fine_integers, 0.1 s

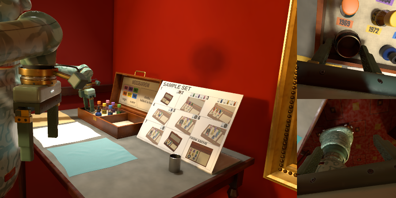R 352 -214 1009, 0 0 -100, 0 -100 0, 110. L 244 675 863, 11 9 -99, 64 -77 0, 60. Base. Camera 556 -681 1200, 2 98 -19, 100 -1 5
35167,-21351,100889,-31408,-5,20,11000,24432,67509,86322,-29009,-10467,-2133,6034,0,0,0

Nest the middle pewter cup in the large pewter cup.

35206,-21323,100877,-31410,-6,19,11000,24390,67486,87546,-29020,-10456,-2120,6244,-1,1,1
